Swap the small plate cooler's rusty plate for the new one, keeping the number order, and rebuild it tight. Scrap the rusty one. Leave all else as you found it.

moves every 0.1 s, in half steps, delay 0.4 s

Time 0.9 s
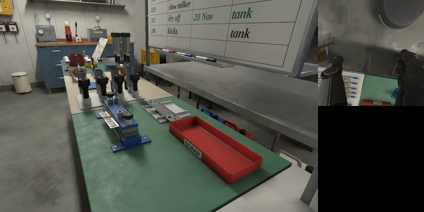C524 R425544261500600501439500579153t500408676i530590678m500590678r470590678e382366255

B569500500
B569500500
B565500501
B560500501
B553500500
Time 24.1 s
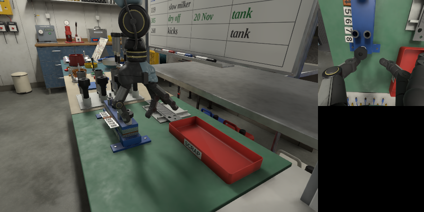C524 R484567384499600501587500548054t500457677i530625657m500535678r470625657e443390377

R431504522t500496501
R442502478t500493502
R460502450t500492502
R493500434t500492502
R525500431t500494501
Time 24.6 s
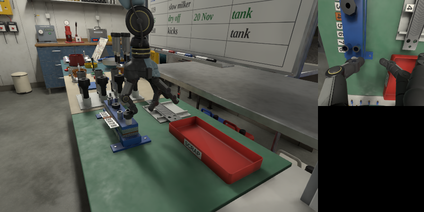C524 R484567397499600501587500549042t500470674i530625657m500535678r470625657e438392387

R551500454
R560500486t500503499
R551500525t500505499
R532498550t500505499
R500498564t500506499
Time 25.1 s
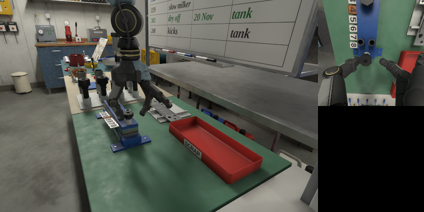C524 R479567387500600501587500548054t500457677i530625657m500535678r470625657e440389380

R466500567t500505499
R438502543
R432502507t500495501
R447502467t500494501
R471502443t500492502
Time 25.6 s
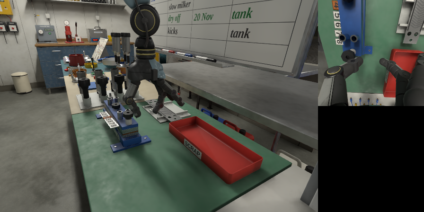C524 R490566393499600501587500550044t500468675i530625657m500535678r470625657e441392382

R503502432t500492502
R536500432t500494501
R559500462
R561500498t500504500e509520504
R543500535e493520532
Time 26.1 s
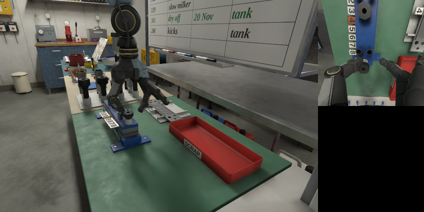C524 R477567394499600501587500549046t500465675i530625657m500535678r470625657e438389384

R519498557t500506499e483516543
R488498564t500507499
R454500562
R433502531
R433504495t500494501
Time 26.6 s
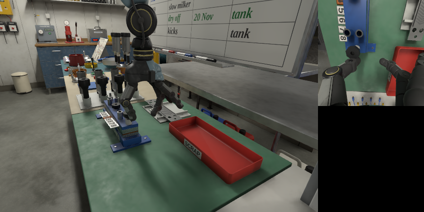C524 R489567386499600501587500549054t500458677i530625657m500535678r470625657e442391380

R455502457t500493501
R482502437t500492502
R516500433t500494501
R545500445
R558500477
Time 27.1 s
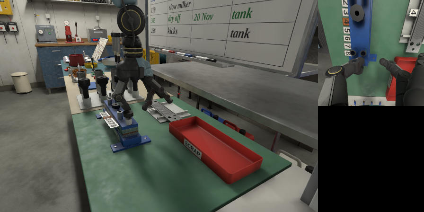C524 R480566397500600501587500549042t500469675i530625657m500535678r470625657e437390387

R556500512t500505499
R534498543t500505500
R512498561t500506500
R475500563t500504500
R447502549
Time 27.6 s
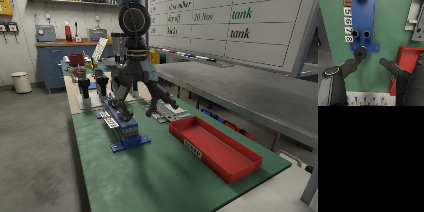C524 R486567385499600501587500549053t500458676i530625657m500535678r470625657e442389378

R435502513t500496500
R439502477t500494501
R453498445t500494501
R468494429t500493501
R485494444t500499500m500496500
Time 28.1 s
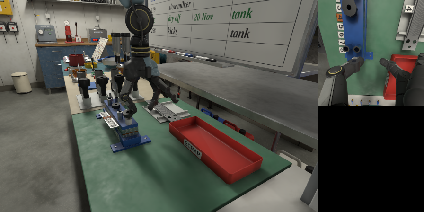C524 R484566397499600501587500549043t500468675i530625657m500535678r470625657e438391386

R495496477m500492500
Rm500490500
R498500500m500489500
Rt500505499i500499500m500496498r500499501
Rt500510498i500496503m500491496r500494505
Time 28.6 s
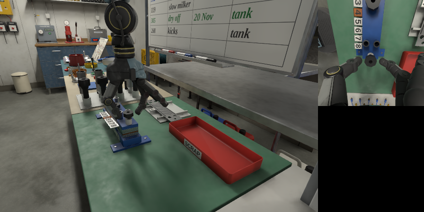C524 R475565386500600501587500549047t500462676i530625657m500533678r470625657e439386379

Rt500513497i500493506m500485494r500493506
Rt500511498i500492506m500485495r500492506
Rt500510498i500492506m500484495r500492506
Ri500492506m500483495r500492506
R498500500i500492505r500492505
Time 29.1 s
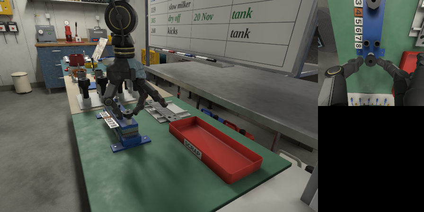C524 R475565386500600501587500549033t500469675i530622659m500524677r470621660e440386378

Ri500492505r500492505
Ri500492505r500492505
Ri500492505r500492505
Ri500492504r500492504
R498490500i500494503r500493503
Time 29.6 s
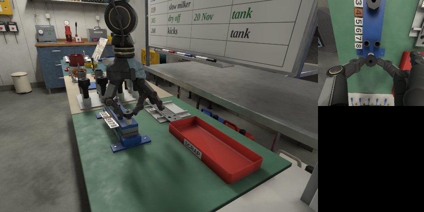C524 R475565386500600501587500549030t500471675i530609669m500524677r470609669e440386379

R498474500i500495502r500494502
R495466505
R488470519
R477482544
R459498575t500507498i500498501m500486495r500500501e457500563
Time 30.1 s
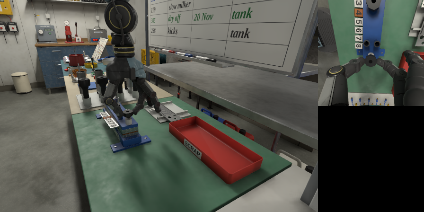C524 R475564386500600501587500549030t500471675i530598675m500524678r470597675e439385379

R453512584t500503499m500491497r500499501
R458522577i500499500m500492497r500500501
R471536552t500504499
R485550526
R496550509t500506499m500491498
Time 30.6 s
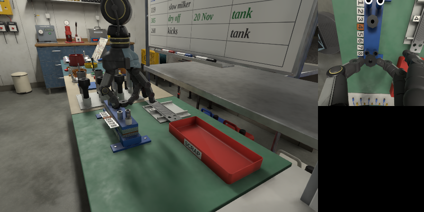C524 R470559394500600501587500549030t500471675i530595676m500524677r470595676e432381385

R500538502m500490497
R500520500t500507498m500488496r500500499
R500508500
Rt500508498m500487496
hold
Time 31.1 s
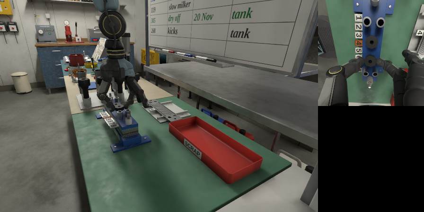C524 R464570406499600500587500549031t500469675i530594676m500524677r470595677e430389395

Rt500506499i500500501m500490497
Rt500503501m500494499r500499501
Rt500487506i500498501m500510504r500498501
Rt500463507i500497502m500538507r500497502
Rt500446501i500497501m500557502r500497502
Rt500454496i500497501m500554501r500497501
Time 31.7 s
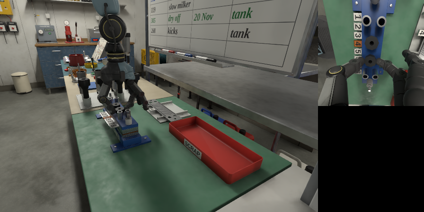C524 R464572406500600501587500549030t500470675i530595676m500523677r470595676e431392395

Rt500469493m500531495
Rm500517495
Rt500492497
hold
R500492500
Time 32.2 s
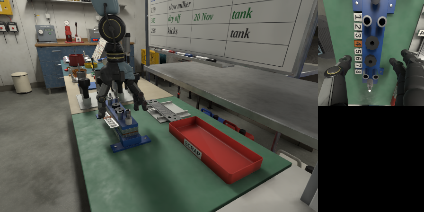C524 R464572406500600501587500549113t500430682i530592678m500566684r470592678e431392395

R500478500
R500462500
R498450502
R497456505500488500500
R495474507500466500500
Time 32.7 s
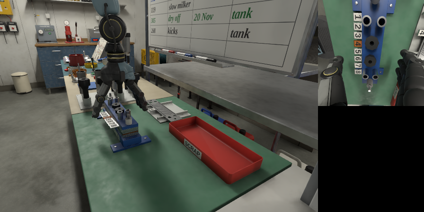C524 R464571406500600501587500549153t500408676i530590678m500590678r470590678e431391395

R495492507500438500500
R498500509500416500500
R495500507500404500500
R495500505498400498500
R497500507500398498500
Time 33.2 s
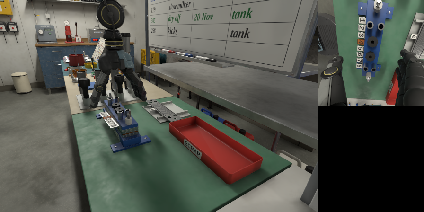C524 R463562407500600501582500558153t500407676i530590678m500590678r470590678e427383393

R497500507500398500500
R497500507500406500500e514502482
R496502509500420500500
R492514512500444500500
R495530507500472500500
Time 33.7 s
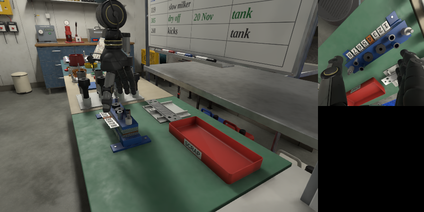C524 R462562409500600500520500598153t500407676i530590678m500590678r470590678e431383388

R498540502
R498538500
R500526500
R500512500
R500504500
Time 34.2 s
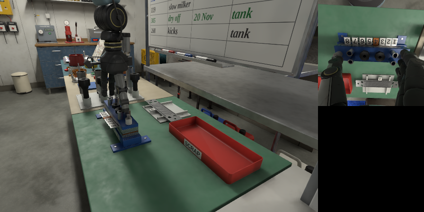C524 R461564411500600501452499588153t500407676i530590678m500590678r470590678e435385386

hold
hold
hold
R500504502
R499506504t500502500i500498500m500498500r500498500
